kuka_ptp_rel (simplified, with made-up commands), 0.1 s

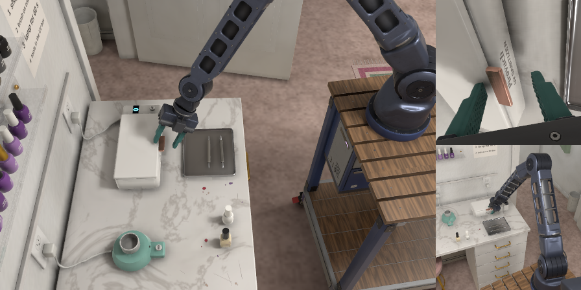R joints 17 37 17 112 31 5 -122, 907 -77 71, 48 18 -86, -88 10 -47, 54. Camera 872 789 1198, -9 -59 -80, -99 15 0

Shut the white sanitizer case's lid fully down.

PTP_REL {A1 -0.01, A2 0.00, A3 -0.02, A4 0.00, A5 0.10, A6 0.01, A7 -0.10}
GRIP(52.2)
